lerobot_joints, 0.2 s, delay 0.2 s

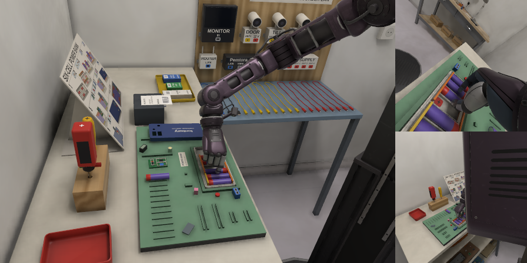R joints -20 51 3 85 93 -60 -87, 299 -360 51, 1 0 -100, 45 89 0, 10, tips 13 24 104, 13 55 105, 6 37 53, -8 36 48, -18 35 43. Torso joints 870. Base. Camera 778 101 603, -55 -63 -55, -78 62 7
{"j1.pos": -20.0, "j2.pos": 51.0, "j3.pos": 2.7, "j4.pos": 85.2, "j5.pos": 92.8, "j6.pos": -60.3, "j7.pos": -87.1, "grip.pos": 12, "thumb_x.pos": 13.2, "thumb_y.pos": 23.9, "thumb_z.pos": 104.2, "index_x.pos": 13.1, "index_y.pos": 55.4, "index_z.pos": 105.0, "middle_x.pos": 5.7, "middle_y.pos": 37.5, "middle_z.pos": 53.3, "ring_x.pos": -8.1, "ring_y.pos": 35.8, "ring_z.pos": 47.8, "little_x.pos": -18.4, "little_y.pos": 35.0, "little_z.pos": 43.0, "t1.pos": 869.7, "forward.pos": 0.0, "left.pos": 0.0, "turn_left.pos": 0.0}

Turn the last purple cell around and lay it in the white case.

{"j1.pos": -24.2, "j2.pos": 50.8, "j3.pos": 6.6, "j4.pos": 90.1, "j5.pos": 89.1, "j6.pos": -53.1, "j7.pos": -72.2, "grip.pos": 17, "thumb_x.pos": 13.3, "thumb_y.pos": 21.3, "thumb_z.pos": 104.2, "index_x.pos": 13.1, "index_y.pos": 57.3, "index_z.pos": 105.0, "middle_x.pos": 5.7, "middle_y.pos": 36.9, "middle_z.pos": 60.2, "ring_x.pos": -8.1, "ring_y.pos": 34.8, "ring_z.pos": 52.2, "little_x.pos": -17.4, "little_y.pos": 32.5, "little_z.pos": 47.1, "t1.pos": 869.6, "forward.pos": 0.1, "left.pos": -0.1, "turn_left.pos": 0.0}
